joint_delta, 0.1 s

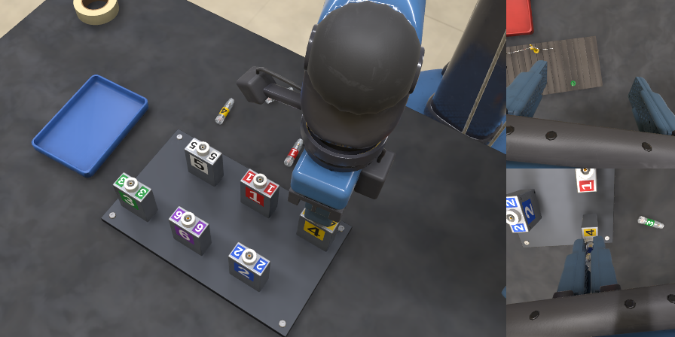R joints -28 38 66 0 -104 -80, 585 50 86, 0 0 -100, -95 -30 0, 9. L joints 11 8 117 7 -95 164, 556 282 139, 51 -3 -86, -12 -99 -4, 94. Torso joints 665. Camera 823 169 595, -37 -34 -86, -69 73 1

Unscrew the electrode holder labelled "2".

R500501498500501395498
